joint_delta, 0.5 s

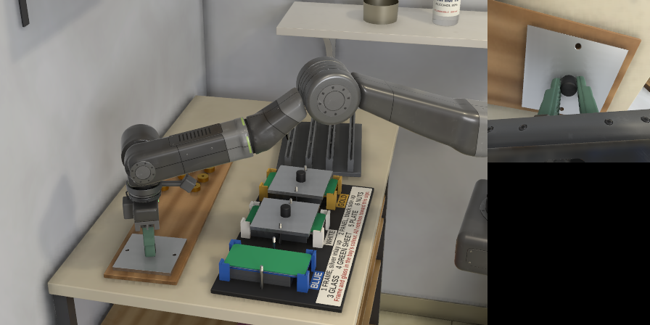R joints -31 80 21 0 79 2, 745 339 33, 0 0 -100, -49 87 0, 21. Torso joints 469. Base. Camera 17 1526 948, 35 -81 -47, -92 -39 -2

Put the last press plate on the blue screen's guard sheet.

R491426599500477424479
